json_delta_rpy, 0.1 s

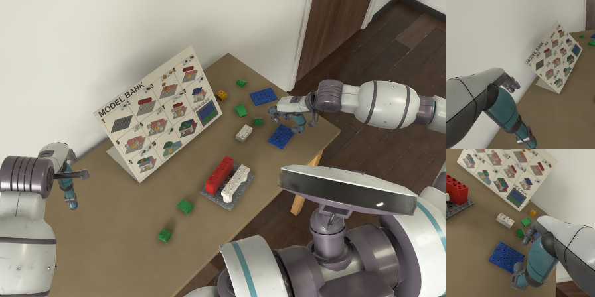R 689 -149 54, 0 0 -100, 78 63 0, 31, tips 24 23 135, 24 94 137, 9 54 93. L 498 552 332, 0 1 -100, -100 0 0, 119, tips 22 14 152, 30 -130 154, 6 -130 154. Base. Camera -93 308 1240, 53 -15 -84, -28 -96 0

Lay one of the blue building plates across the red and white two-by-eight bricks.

{"right": {"position": {"x": -2.7, "y": 3.7, "z": -4.1}}}
